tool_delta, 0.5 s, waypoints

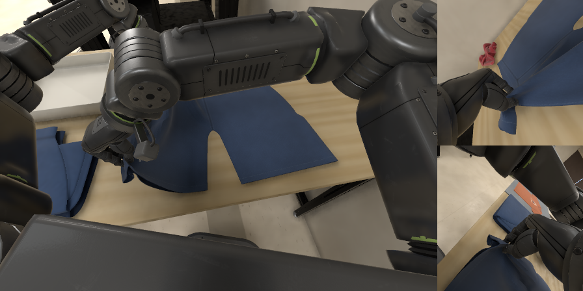R -181 307 157, -3 100 0, -99 -3 -11, 0, tips 10 29 105, 18 39 104, 2 40 106, -11 38 102, -23 40 92. L -169 371 537, -3 100 7, -96 -2 -27, 0, tips 13 -31 105, 18 -44 106, 1 -43 105, -11 -38 102, -24 -73 92. Base. Head 8 58. Camera 461, 0 85 53, 100 0 0

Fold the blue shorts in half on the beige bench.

R491410439495501498500t507538479i496481489m503488493r500500500l500501500 L500455467497496497500t505463478i498521489m503509495r500501500l500500500 B500500500 E501500
